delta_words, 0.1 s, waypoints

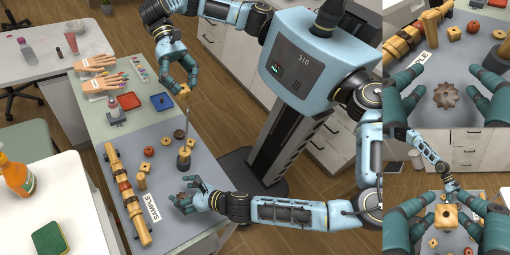R 9 435 496, 40 57 -72, -88 0 -48, 29, tips 19 -23 131, 19 23 131, -19 23 132, -19 -24 132. L 21 748 327, -70 57 42, 52 0 85, 64, tips 19 40 131, 19 -40 131, -19 -40 131, -19 40 131. Base. Camera 825, 5 78 63, 100 -7 0

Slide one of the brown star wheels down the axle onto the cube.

R right 18 down 5 near 35 open 1t500500500i500500500m500489497r500512497 L down 33 tipaway 0 open 1t500500500i500499500m500500500r500500500 B500500500
